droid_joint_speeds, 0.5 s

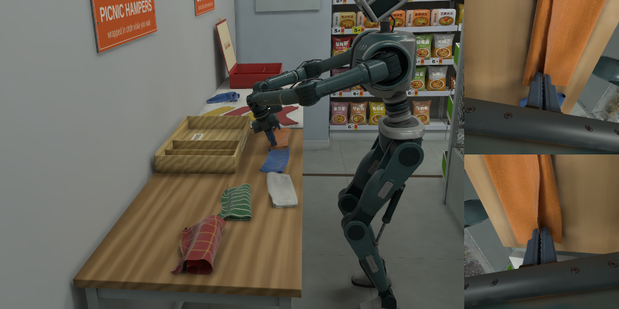R joints 66 23 -78 65 84 -99 -49, 479 -146 22, -37 2 -93, 93 0 -37, 2. L joints 73 13 -91 57 93 -93 -46, 485 86 21, -37 0 -93, -93 0 37, 2. Torso joints 418. Base. Camera 362 2136 706, 14 -93 -34, -99 -13 -4

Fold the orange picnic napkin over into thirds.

[0.01, 0.01, 0.00, 0.02, -0.01, 0.00, 0.01, 0.80, 0.01, 0.01, 0.00, 0.02, -0.01, 0.00, 0.01, 0.80, 0.000, 0.000, 0.000, 0.000]
